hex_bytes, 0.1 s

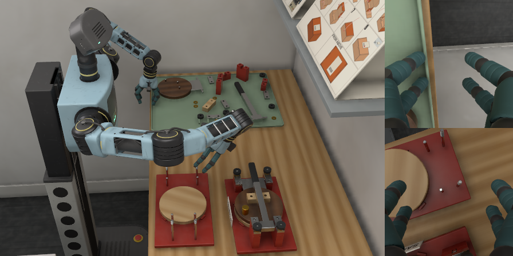R 41 1130 1244, -51 85 15, 28 0 96, 99, tips 19 -58 131, 19 58 131, -19 58 131, -19 -58 131. L -224 1256 1783, -19 98 -1, -98 -19 -6, 46, tips 19 26 131, 19 -36 132, -19 -35 132, -19 26 131. Base. Camera 1282, 0 63 78, 100 0 0

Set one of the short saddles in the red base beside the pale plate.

8087FD8018008008001BE80080080080080080080080080080080080080482D808800800800BEC80080080080081A7FA8008137FA800800800800800800
